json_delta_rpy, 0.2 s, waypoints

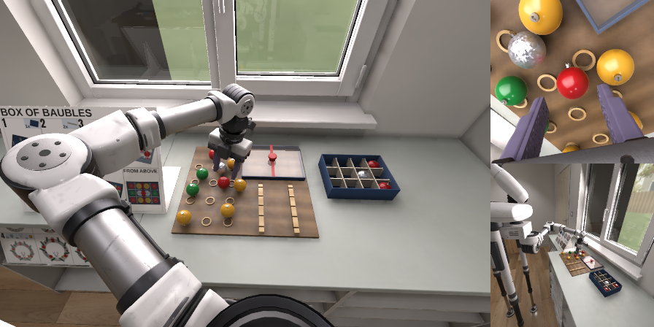R 662 203 77, -15 15 -98, -16 -98 -12, 51. Base. Head 16 45. Camera 248 22 558, 68 19 -71, 28 -96 0

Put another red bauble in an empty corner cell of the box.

{"arm": {"position": {"x": 5.5, "y": -4.7, "z": -6.0}, "rotation": {"roll": 1.5, "pitch": 9.3, "yaw": -14.5}}, "base": {"forward": -0.2, "left": 0.5, "turn_left": 0.0}, "head": {"pan": 0.4, "tilt": 0.0}}
